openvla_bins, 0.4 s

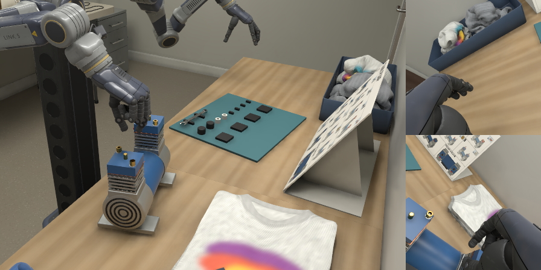R -150 -19 864, -5 87 48, 99 10 -8, 6, tips 15 31 124, 16 62 125, 6 43 74, -10 41 65, -22 40 59. L 149 -369 1606, -5 87 49, -99 -11 11, 96, tips 15 12 123, 21 -106 124, 4 -106 125, -13 -107 122, -28 -104 102. Base. Camera 1425, 5 -87 -49

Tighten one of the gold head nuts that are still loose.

137 116 143 130 79 101 17 128 128 128 128 128 128 128 128 128 128 127 128 129 127 128 128 128 128 128 128 128 255 128 128 128 128 128 128 128 128 128 128 128 128 128 128 128 128 128 128
